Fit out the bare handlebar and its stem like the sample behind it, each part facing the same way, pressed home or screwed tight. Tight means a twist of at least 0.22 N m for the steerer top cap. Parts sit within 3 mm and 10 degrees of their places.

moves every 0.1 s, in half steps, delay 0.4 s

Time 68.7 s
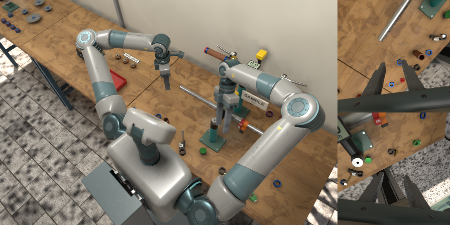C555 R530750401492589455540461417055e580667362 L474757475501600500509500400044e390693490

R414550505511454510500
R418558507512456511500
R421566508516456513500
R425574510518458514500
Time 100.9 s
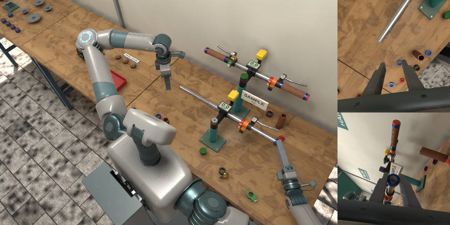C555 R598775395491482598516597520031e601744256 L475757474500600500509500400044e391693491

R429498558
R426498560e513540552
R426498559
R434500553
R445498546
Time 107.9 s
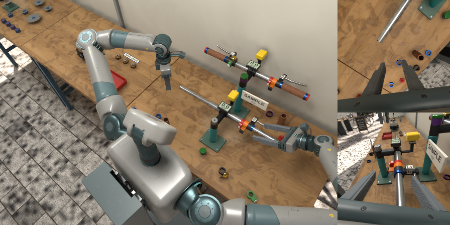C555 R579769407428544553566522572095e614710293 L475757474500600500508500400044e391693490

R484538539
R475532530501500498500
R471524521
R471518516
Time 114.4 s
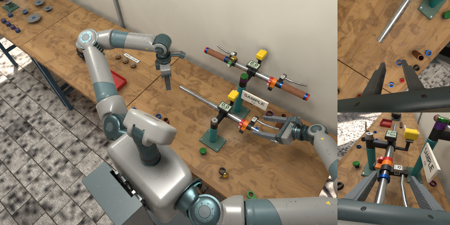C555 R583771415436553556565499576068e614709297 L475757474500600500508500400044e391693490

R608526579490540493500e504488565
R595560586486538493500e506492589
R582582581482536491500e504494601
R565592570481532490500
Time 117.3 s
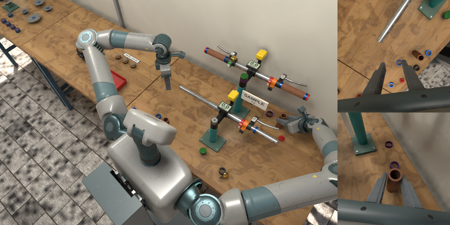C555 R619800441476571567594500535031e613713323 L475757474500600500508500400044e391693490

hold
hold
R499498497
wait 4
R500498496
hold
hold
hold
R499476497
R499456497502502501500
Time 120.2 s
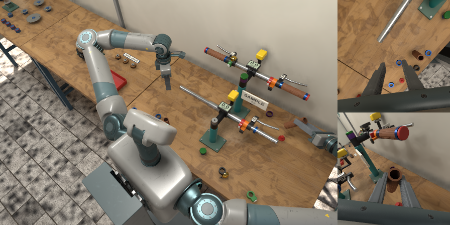C555 R629776419463531587584551517031e614727290 L475757474500600500508500400044e391693490

R513490423512514542500e481522441
R510490420511514544500e480518440
R508494416511514544500e478518439
R505496412512514542500e473518434
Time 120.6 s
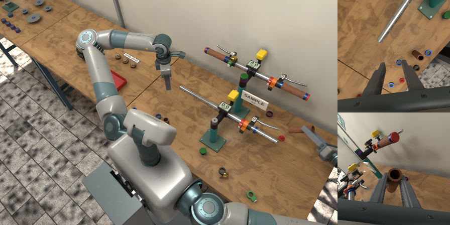C555 R633774407465515592570570515031e612733279 L475756474500600500508500400044e391693490

R498500409512514542500e472516433
R491502405512514542500
R478506407512514542500
R463508415512514538500
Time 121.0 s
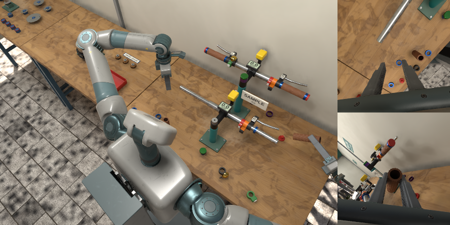C555 R635773393471501596551585515031e608736267 L475757474500600500508500400044e391693490

R449508442510514532500
R440506473508512527500
R444504500508508520500
R458502512504504513500
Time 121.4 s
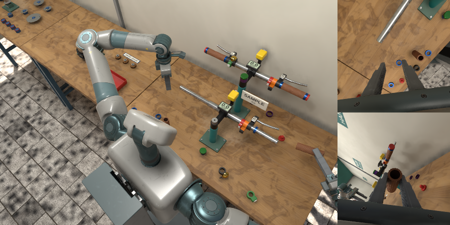C555 R632774378481489597530594517031e601737254 L475756474500600500508500400044e391693490

R476500512
R488498505501500503500
hold
hold
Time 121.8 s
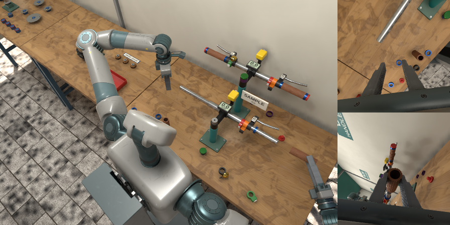C555 R624775375489482598518596520031e597738248 L475756474500600500508500400044e391693490

hold
hold
hold
R497496501
R496496503
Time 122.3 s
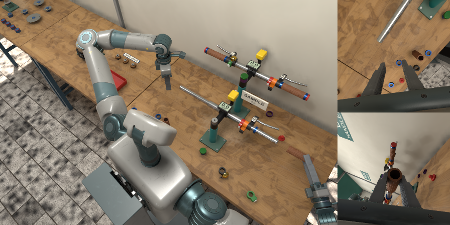C555 R622775376489482598517597520031e597738248 L475756474500600500508500400044e392693490

hold
R497496501500502500500
hold
R498498499
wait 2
R482498513
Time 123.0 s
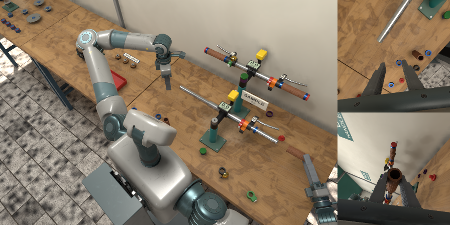C555 R622775376490482598517597520031e597738248 L475756474500600500508500400044e391693490

R466498525
R455498535
R453500534502500501500
R460500529e510506519
R470500523e508506515
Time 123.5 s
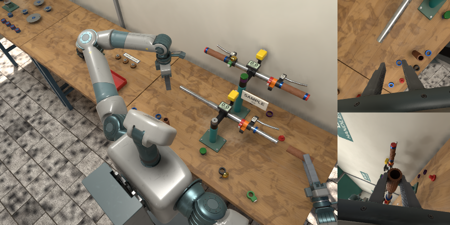C555 R621775377490482598517597520031e597739248 L475756474500600500508500400044e391693490

R478498516e506500510
R483498511
R484496510
R485498510
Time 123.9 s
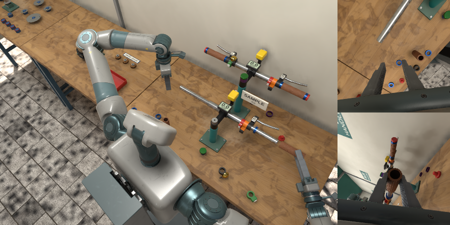C555 R614775383490481598516597520031e599740250 L475756474500600500508500400044e392693490

hold
R494498503
hold
hold
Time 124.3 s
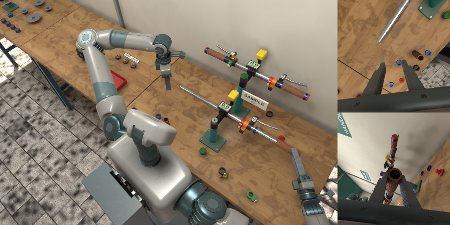C555 R611775385490481598516596520031e599740251 L475757474500600500508500400044e391693490

hold
R478498516
R460498533
R441498548
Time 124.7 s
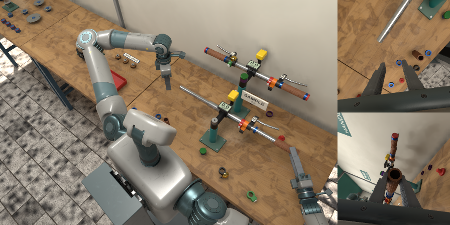C555 R610775386490481598516597520031e599741252 L475757474500600500508500400044e391693490

R436498554
R432498557
R433498555
R441498548e513526536
R449498541
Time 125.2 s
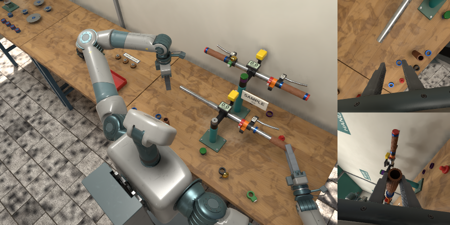C555 R604775391490481598516597520031e600744255 L475756474500600500508500400044e391693490

R461498532
R470498523
R482498513
hold
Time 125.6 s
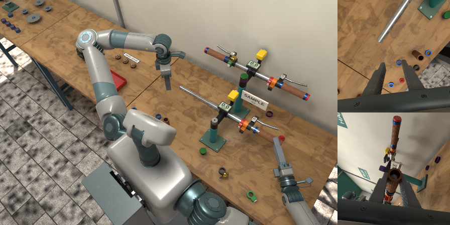C555 R593775401490481598517596520031e602748260 L475757474500600500508500400044e392693490

hold
hold
hold
R495498502
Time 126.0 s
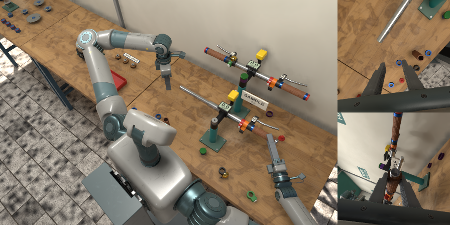C555 R590775404491481598517596520031e602750262 L475756474500600500508500400044e392693490

R498498499500498500510
R498498499500498500509
hold
R499498497500500500500
R499500493
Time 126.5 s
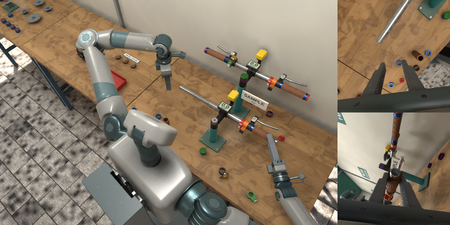C555 R590775404491481598517596520031e602750262 L475756474500600500508500400044e391693490

R500504473
R504508450
R503512429
R497512419499496497508
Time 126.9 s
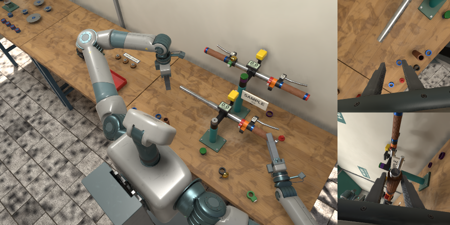C555 R589775404490481598517596520040e602750262 L475757474500600500509500400044e391693490

R463514429498488487500
R424514447497480480504e488478471
R387514475496474473500e498490495
R367508500498470470503e510500516
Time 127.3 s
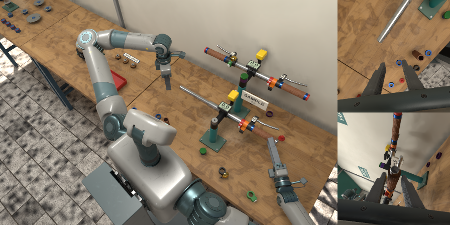C555 R590777395490481598517597520045e599747254 L475757474500600500508500400044e391693490

R358506521501470464500
R360506531502470462500
R367506534503472459500
R373506535503472459500
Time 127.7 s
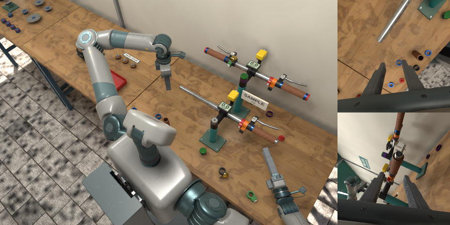C555 R578779387478485596526594521055e598744251 L475756474500600500508500400044e392693490

R379506534506474458500
R385506535506474458500e526526572
R389506535506476458500e525524576
R396508536506476458500
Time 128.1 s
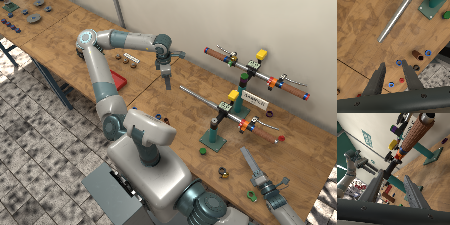C555 R554781392459491591542586527055e601749259 L475757474500600500508500400044e392693490

R399510533506478458500
R402510532506478458500
R406512532506478458500
R409512531506476458500
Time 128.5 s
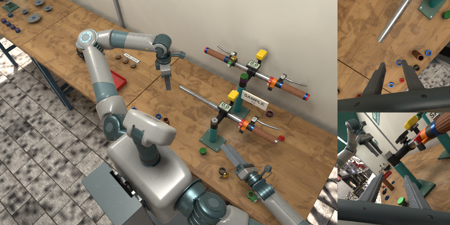C555 R535782398445500584557573538055e605754271 L475757474500600500508500400044e392693490

R414514532504476457500
R414514530504476457500
R417516529504476457500
R420516528503474459500e510462645
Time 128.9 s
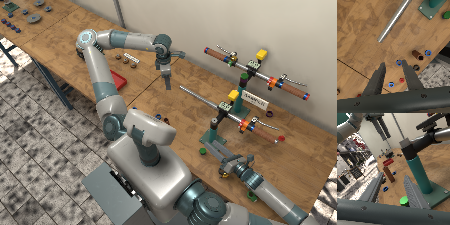C555 R518784404436512576568555549055e608758287 L475757474500600500508500400044e392693490

R420518528502474458500
R421518526501472460500
R423520527501472460500
R425522526500472462500
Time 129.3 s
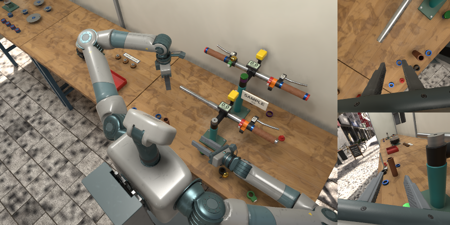C555 R504787410430526567571536560055e611755310 L475757474500600500508500400044e392693490

R427526527498470461500
R427530527498470461500
R431534525497470462500e426394662
R434536522496470464500e417398646 Le502500501
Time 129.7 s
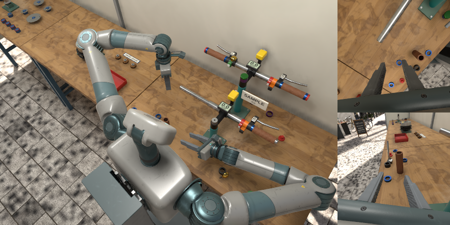C555 R490791415428542556567519572055e608744338 L475757474500600500508500400044e391693490

R445536519495472470500e415408625
R457536514497476476500e417416603
R471532508499482481500e434436574
R482526504498488486500
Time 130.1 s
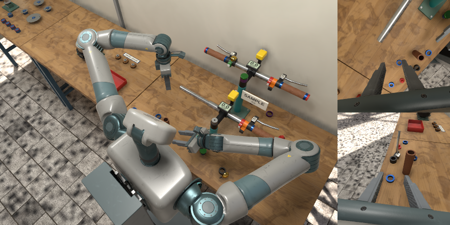C555 R478796420431559542556506583055e597727365 L475757474500600500508500400044e391693490

hold
R496506498
hold
hold
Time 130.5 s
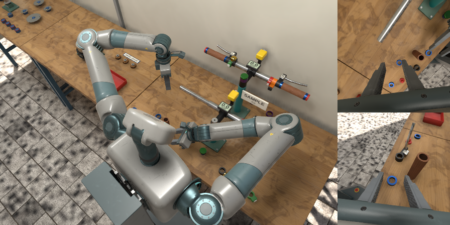C555 R471802423435569532544500590055e585716380 L475757474500600500508500400044e392693490

hold
hold
hold
R498500495
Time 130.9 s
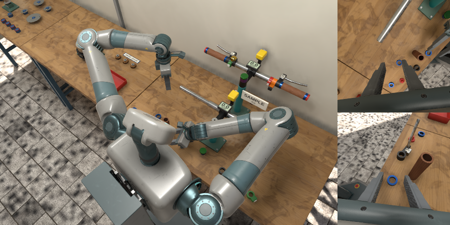C555 R470804423436571531543500590055e584715381 L475757474500600500508500400044e392693490

hold
hold
R500498496
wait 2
R492520503
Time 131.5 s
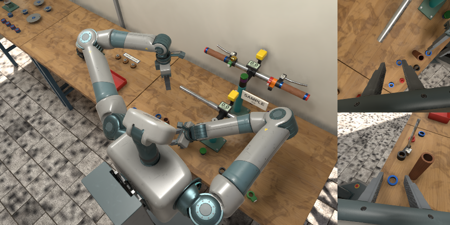C555 R470804423436571531543500590055e584715381 L475757474500600500508500400044e392693490

R484542505
R478554507
R481550506
R487538504500500500500
R490526502
R494514499
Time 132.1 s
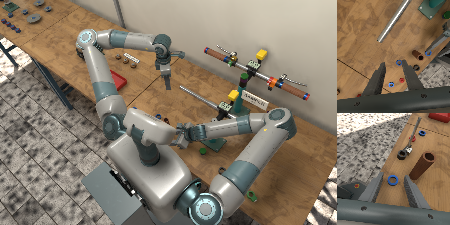C555 R468808424436571531543500590055e582721383 L475757474500600500508500400044e392693490

hold
hold
R499500497500500500460
R499498497500500500460
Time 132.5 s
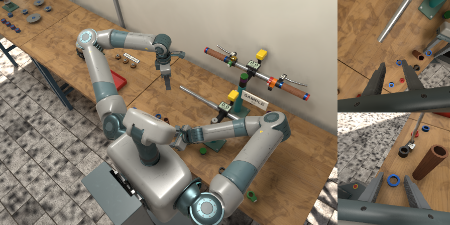C555 R466815425436571530543500590055e581727385 L475757474500600500508500400044e392693490

R499498497500500500460
hold
hold
hold
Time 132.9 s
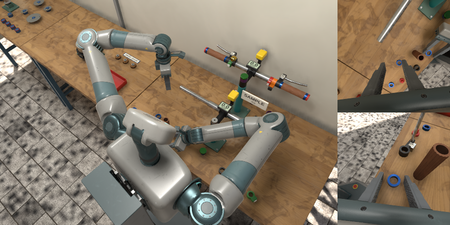C555 R466816425436571530543500590033e581728385 L475757474500600500508500400044e392693490

hold
hold
R501498498
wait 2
R502478496
R505458496502500501500e511468492
R524444488503506506500e541482460
R549444476508512515500
R577452461509520525500
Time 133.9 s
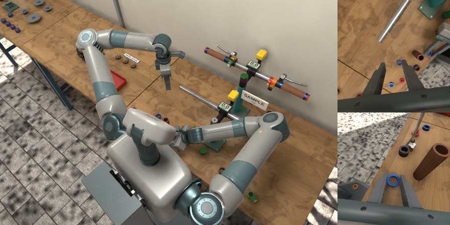C555 R466815425436571530543500590033e581727385 L475757474500600500508500400044e392693490

R599458453513526532500
R610466449513528536500
R613470448513528536500
R613472448510528537500
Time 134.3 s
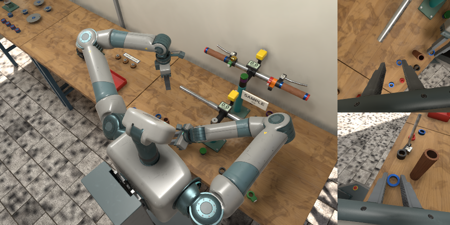C555 R471807423434567535547500588033e592728373 L474757474500600500508500400044e392693490

R612472450507528538500
R612474450505528539500
R614474451505526539500
R615474452505526539500
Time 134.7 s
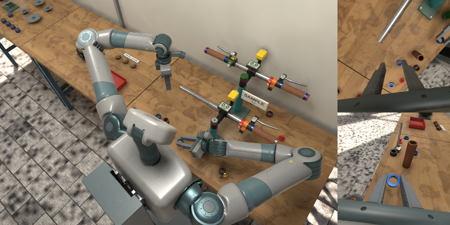C555 R490801415429550550560505580033e609743337 L475757474500600500508500400044e391693490

R615474452502526539500
R615476452501526541500e488486363
R615476452499524540500
R619476454499524540500
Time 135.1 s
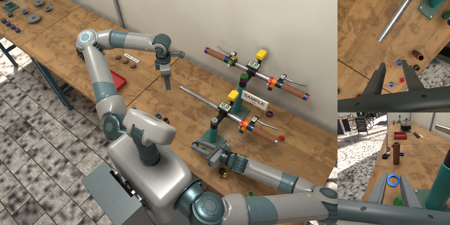C555 R509796407429532563570518569033e613747304 L475757474500600500508500400044e391693490

R619474454497524541500
R620476452494522542500e480470417
R620476452494522542500e480470426
R623476454494522542500e481472438
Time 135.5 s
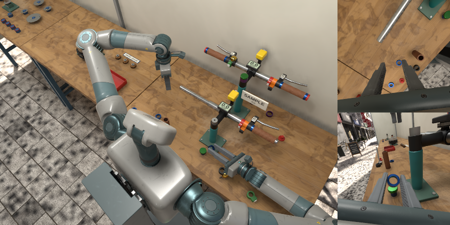C555 R529792399434516573573535559033e611743281 L475757474500600500508500400044e391693490

R625478455494522542500e477482436
R627478456492522541500e473492436
R628478454492522541500e472494440
R630476455492522541500e477486449
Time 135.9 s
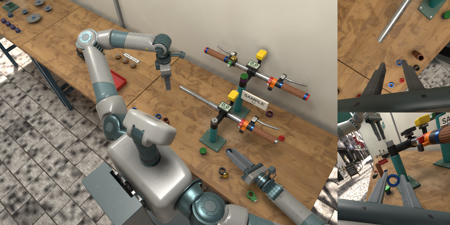C555 R550789391442503581569555547033e607738267 L475756474500600500508500400044e391693490

R630476458492522541500
R633476461492522541500
R634476464495522540500
R636472469496522538500
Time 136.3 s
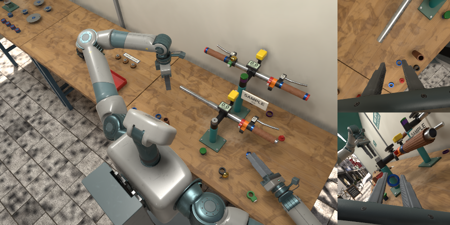C555 R572785384453494588558573536033e603736257 L475757474500600500508500400044e391693490

R628470484498522538500
R597470517498522538500e509494514
R553472550499520536500
R504480570500518530500
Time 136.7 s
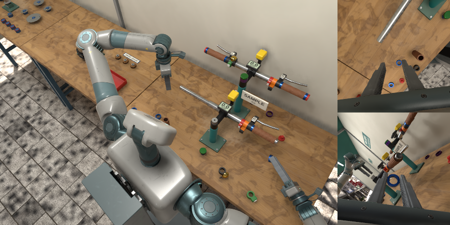C555 R596781377467489594543587525033e600734251 L475756474500600500508500400044e391693490

R469488567501514523500
R461494549501512516500
R465496533501508512500
R477496517
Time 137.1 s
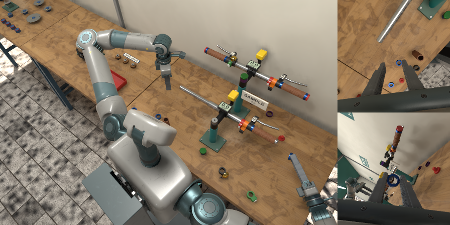C555 R611777381481484597525594521033e602734255 L475756474500600500508500400044e391693490

R486498509
hold
hold
hold
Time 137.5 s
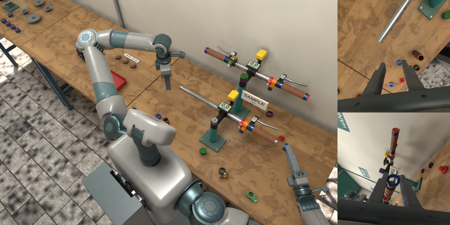C555 R606776390489482598517597520033e603736257 L475757474500600500508500400044e391693490

hold
hold
hold
R497498501
hold
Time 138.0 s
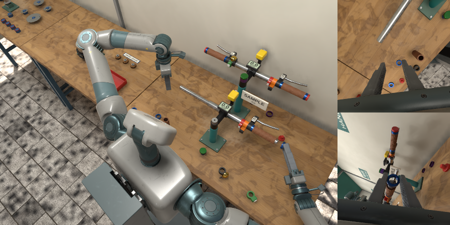C555 R605776390489482598517597520033e603736257 L475757474500600500508500400044e391693490

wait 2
R486496506
R475496514
R472496519
R476496517
R479498514
R483498511
